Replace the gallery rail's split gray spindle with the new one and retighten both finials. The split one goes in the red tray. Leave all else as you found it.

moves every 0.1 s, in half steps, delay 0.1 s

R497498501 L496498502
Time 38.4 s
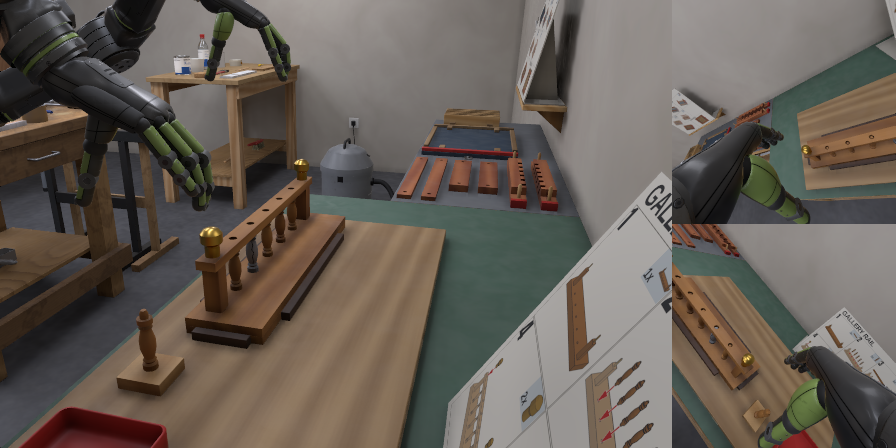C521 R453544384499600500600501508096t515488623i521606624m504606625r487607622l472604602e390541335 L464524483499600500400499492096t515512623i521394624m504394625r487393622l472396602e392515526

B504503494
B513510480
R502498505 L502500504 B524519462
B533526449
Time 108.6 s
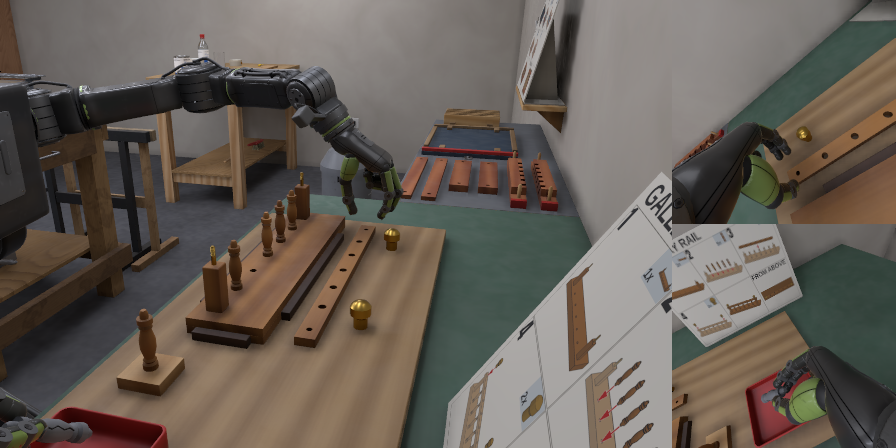C521 R445570329539565566559538428009t514533624i524556626m506558625r490542559l479541554e337545326 L515580476500600500403500526036t515479624i524428625m507427625r490460566l479461560e434535534

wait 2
R498496503
hold
R498496503
hold
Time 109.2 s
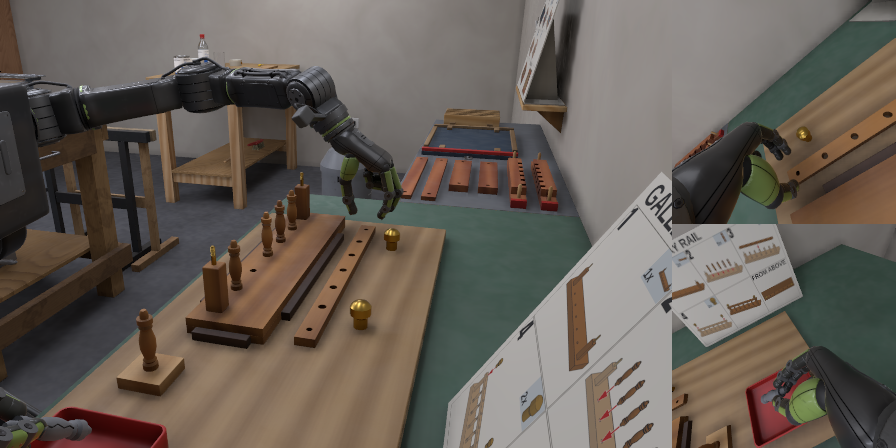C521 R445570329539565566559538428008t515533624i524556626m506558626r490542559l479541554e337545326 L515579476500600500403500526036t515479624i524428625m507427625r490460566l479461560e434535534

hold
R498510503502500501500
R498524503
R496528502
R496526502
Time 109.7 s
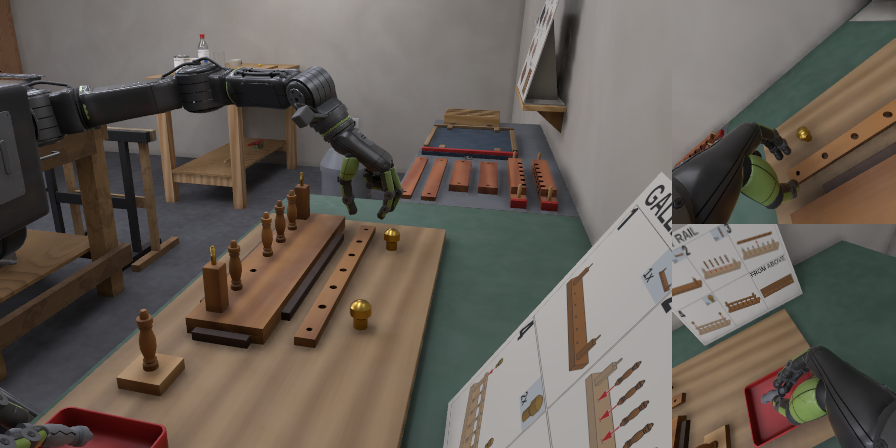C521 R445572330538564566558539429008t515533624i524556626m506558626r490542559l479541554e337546326 L515579476500600500403500526036t515479624i524428625m507427625r490460566l479461560e434535534

R499526502
R499522502t501504499m500498499
R499512502t500501500i500499500m500499500
Rt500499500i500501500m500501500
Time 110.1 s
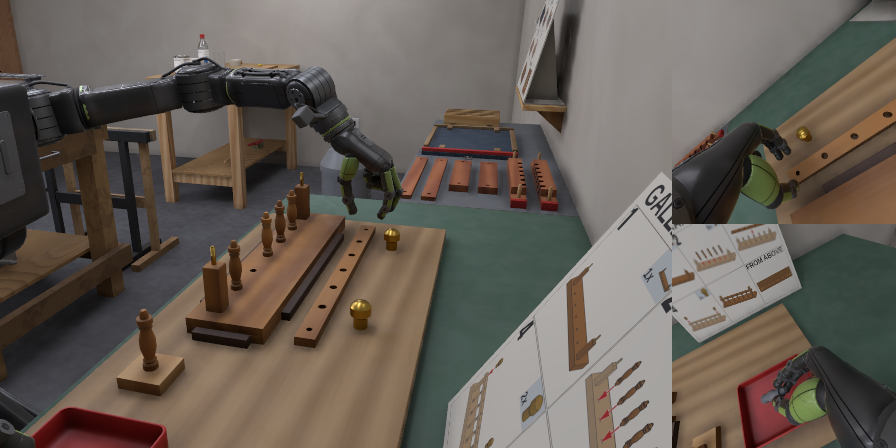C521 R445578329538564566558539429008t515533624i524556626m506558626r490542559l479541554e336546326 L515579476500600500403500526036t515479624i524428625m507427625r490460566l479461560e434535534

R498496503t500497500i500503500m500503500
Rt500495500i500505500m500506500
Rt500488500i500516499m500515499r500499503l500499502
Rt500492500i500513500m500512500r500498503l500498503
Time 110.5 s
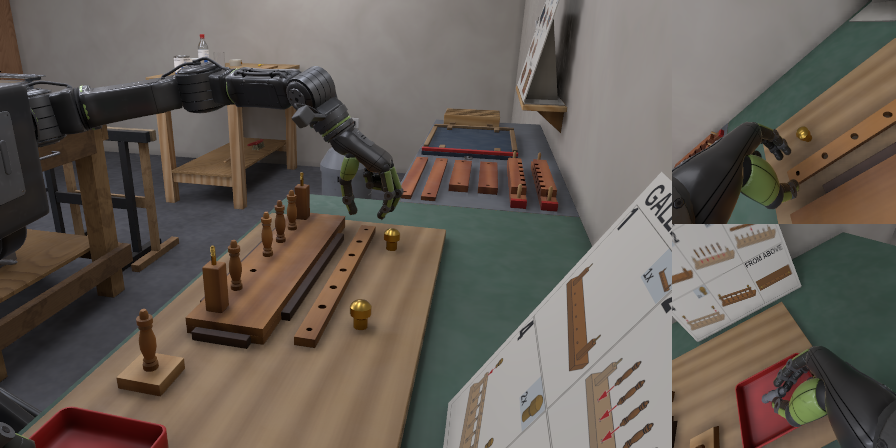C521 R445579330538564566558539429014t514530624i524559626m506560626r490542559l479541554e336547326 L515579476500600500403500526036t515479624i524428625m507427625r490460566l479461560e434535534

Ri499509500m500507500r500498504
Rr500499503l501499503
Rt501500500
Rr500500502
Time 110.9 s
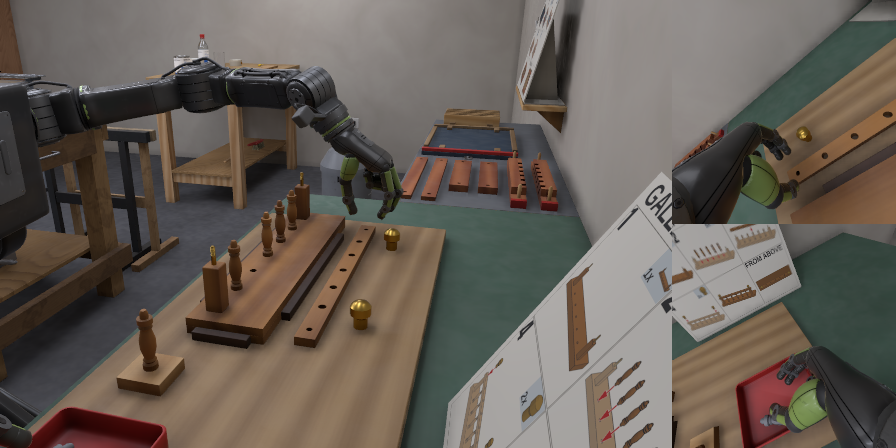C521 R445579330538564566558539429034t514522624i524571626m506572625r490540563l478539557e336547326 L515579476500600500403500526036t515479624i524428625m507427625r490460566l479461560e434535534

Rr500500502l500500501
Rl500500501
hold
hold
R495484497494496499500
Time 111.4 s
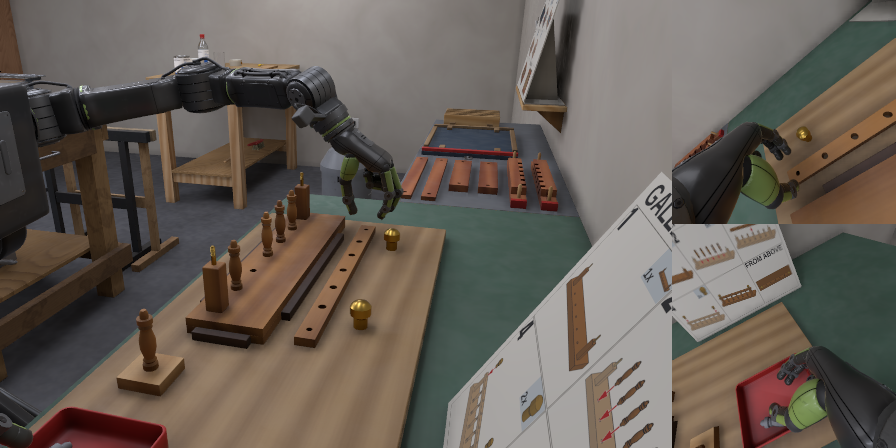C521 R445579330538564566558539429034t515522624i523571626m506571625r490540566l479539559e336547326 L515579476500600500403500526036t515479624i524428625m507427625r490460566l479461560e434535534

R492470491488490500500
R489458487482486504500
R492448491477482503500
R496448511473478503500
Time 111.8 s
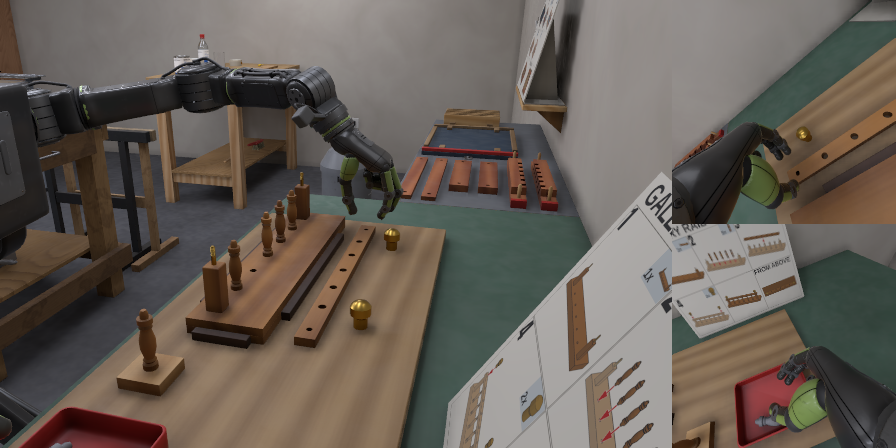C521 R443573327532571562564532430034t515522624i523571626m506571625r490540566l479539559e336546326 L515579476500600500403500526036t515479624i524428625m507427625r490460566l479461560e434535534

R502454533473478503500
R508458551473478503500
R512464560473478503500i500499500
R514472565475478504500t500504499i500497499m500497499r500501499l500501500
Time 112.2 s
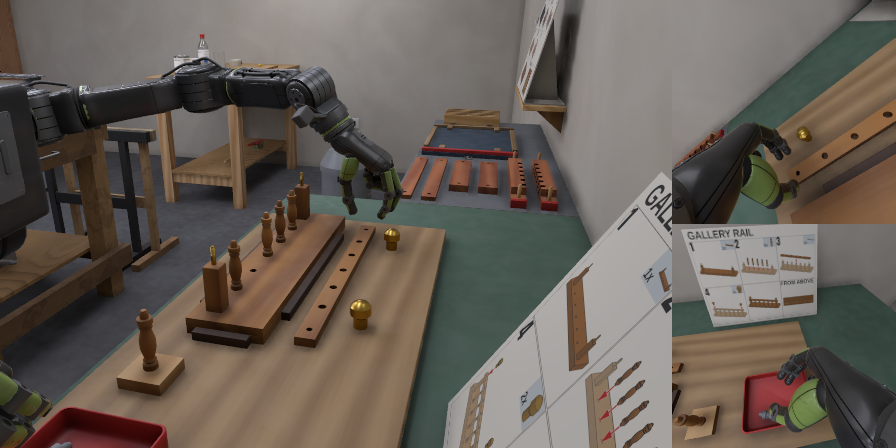C521 R444564334521584551575520437034t515522624i523571626m506571625r490540566l479539559e341542326 L515579476500600500403500526036t515479624i524428625m507427625r490460566l479461560e434535534

R514478565475478504500t500502500i500498500m500497500r500501500
R513486567473478503500t500503500i500498500m500498500
R512492569473478503500t500505499i500497499m500498499r500500497l501500498
R513500570475478504500t500501500i500499500m500499500r500500501l501500500e539472508
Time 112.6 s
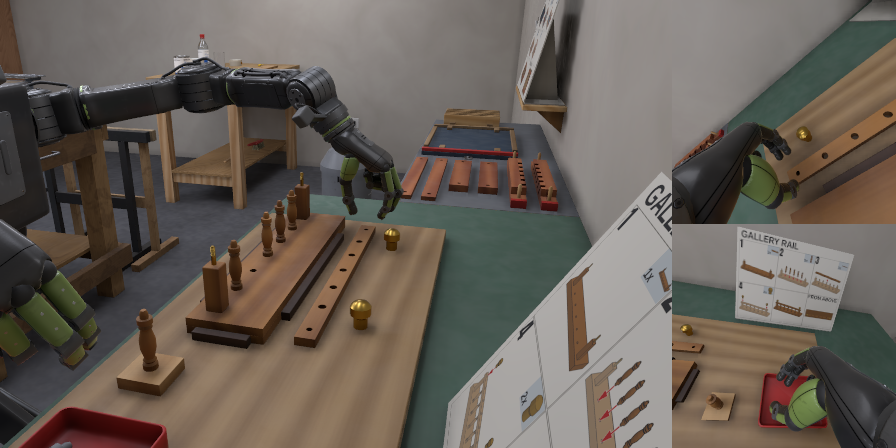C521 R447561347511593535584510447029t515525624i523569625m506569625r490541566l478539559e348538327 L515580476500600500403500526036t515479624i524428625m507427625r490460566l479461560e434535534

R513504570475478504500t500499500i500501500m501500500l500500501e538468510
R513506570473478503500t500497501m500501501r500500502
R513508570473478503500i500501500
R513508570475480504500
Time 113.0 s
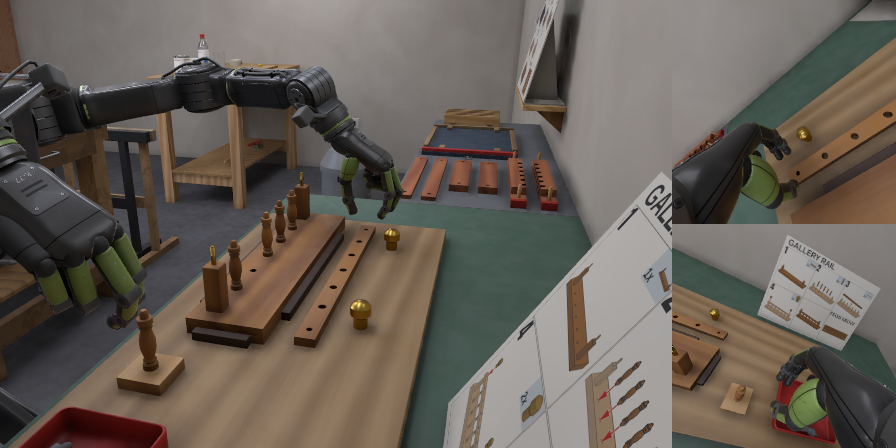C521 R450562362504599517592503461029t515525624i523569625m506569625r490541566l478539560e357532329 L515579476500600500403500526036t515479624i524428625m507427625r490460566l479461560e434535534

R511508566477480503500
R507506552483484502500
R504502534488490500500
R502500517493494501500
